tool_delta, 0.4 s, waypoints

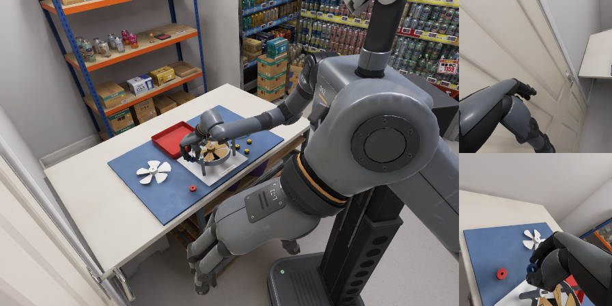R -200 768 876, 1 100 0, -96 1 28, 18, tips 17 28 124, 25 62 124, 6 62 125, -14 43 57. L 6 331 187, 0 100 0, 99 0 13, 96, tips 17 13 122, 29 -106 123, 6 -107 125, -18 -107 121. Base. Camera 946, -3 65 76, 100 5 0

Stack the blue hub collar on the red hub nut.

R540505582500501502485t501507498i500497499m500497498r500499501 L500500500 B500500500
